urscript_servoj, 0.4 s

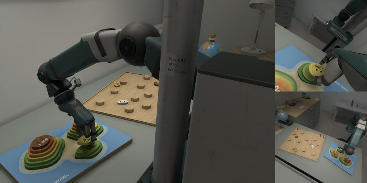R joints -89 63 57 99 -170, 91 525 80, 10 -3 -99, -15 -99 2, 27, tips 13 17 124, 15 73 126, 7 45 63. Torso joints 598. Base. Camera -381 42 541, 78 48 -40, 54 -84 3
servoj([-1.5518, 1.0923, 0.9914, 1.7275, -2.9726])
rq_move(182)
set_thumb([0.013, 0.017, 0.124])
set_index([0.015, 0.073, 0.126])
set_middle([0.007, 0.045, 0.063])
set_torso([0.598])
set_base([0.000, 0.000, 0.0000])

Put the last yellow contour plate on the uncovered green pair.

servoj([-1.5511, 1.1242, 0.9898, 1.6972, -2.9730])
rq_move(222)
set_thumb([0.015, 0.028, 0.123])
set_index([0.017, 0.061, 0.124])
set_base([0.000, 0.000, -0.0002])
